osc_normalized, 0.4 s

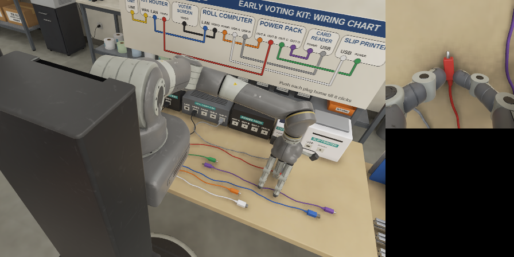R 461 -368 25, 1 -6 -100, -97 25 -2, 8, tips 0 -17 175, 30 103 173, 0 14 177, -30 104 172. Base. Camera -259 -245 775, 71 25 -66, 38 -92 6

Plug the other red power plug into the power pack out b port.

[0.058, 0.120, 0.248, 0.000, -0.002, 0.014, 1.00, 0.000, 0.000, 0.000, 0.000, -0.017, 0.007, 0.000, 0.000, 0.000, 0.000, 0.000, 0.004, 0.000, 0.000, 0.000]
